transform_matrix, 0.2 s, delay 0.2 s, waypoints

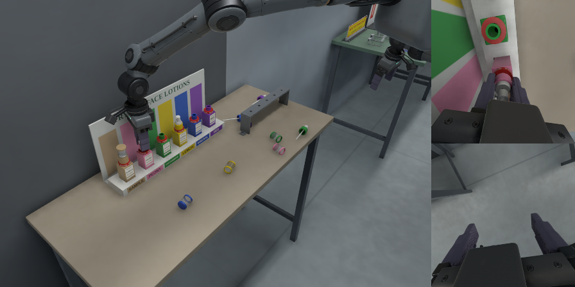R 299 -237 933, 19 -6 -98, 25 -96 11, 94. L 264 791 938, 0 0 -100, -99 -13 0, 29. Base. Camera -647 919 1611, 73 -31 -60, -39 -92 0
right matrix: 0.948 0.254 0.191 0.299 0.270 -0.961 -0.060 -0.237 0.168 0.109 -0.980 0.933; gripper: 0.094
left matrix: 0.129 -0.992 0.000 0.264 -0.992 -0.129 -0.001 0.791 0.001 0.000 -1.000 0.938; gripper: 0.029
base: 0.000 0.000 0.000

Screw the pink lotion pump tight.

right matrix: 0.948 0.254 0.191 0.299 0.270 -0.961 -0.060 -0.238 0.168 0.109 -0.980 0.933
left matrix: -0.158 -0.987 0.000 0.264 -0.987 0.158 -0.001 0.791 0.001 0.000 -1.000 0.937; gripper: 0.037
